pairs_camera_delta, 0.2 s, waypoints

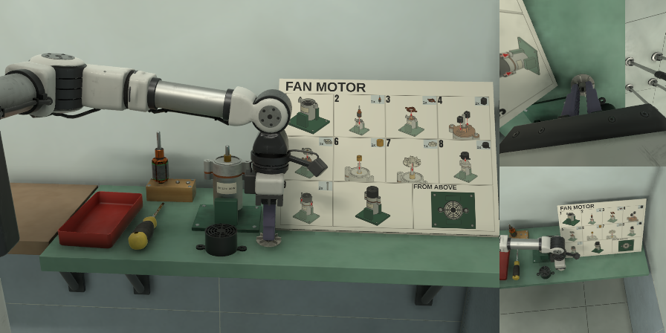R 35 117 992, -1 94 34, -6 34 -94, 13. Camera 472, 0 -94 -34

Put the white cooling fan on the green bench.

position x=+0 y=+3 z=+1 rotation rx=+0.0 ry=+0.0 rz=-0.1 grip=+10
